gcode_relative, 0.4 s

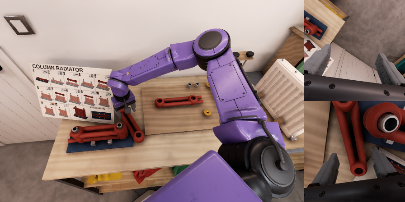R 513 -148 107, 0 0 -100, 1 100 0, 67. L 469 372 460, 0 0 -100, 0 100 0, 94. Base. Head -33 52. Camera 114 -41 695, 52 -34 -78, -54 -84 0

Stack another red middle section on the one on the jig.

T1 G91 G1 X-0.4 Y-0.9 Z-26.7
